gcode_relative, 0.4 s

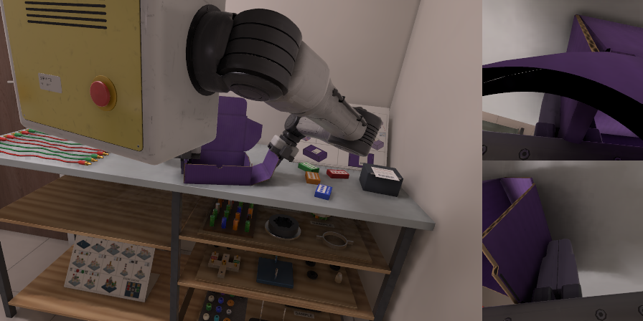R 576 -127 51, -22 35 -91, 48 -77 -42, 0. L 409 135 22, 0 0 -100, 54 -84 0, 9. Base. Camera -369 -392 415, 87 36 -34, 41 -90 10

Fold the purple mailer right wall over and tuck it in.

T1 G91 G1 X-5.7 Y8.9 Z14.7 A-4.4 B-2.8 C0.0 S4.8
T2 G91 G1 X0.0 Y0.0 Z0.0 A0.0 B0.0 C0.0 S7.2
